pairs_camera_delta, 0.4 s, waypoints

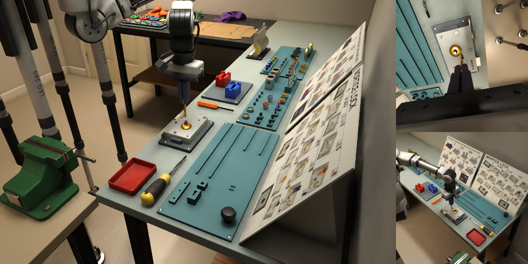R -41 -99 893, 1 83 56, -90 -24 37, 2. Camera 529, -2 -83 -56

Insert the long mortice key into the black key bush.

position x=+0 y=+11 z=+13 rotation rx=+0.2 ry=+0.0 rz=+0.0 grip=-2
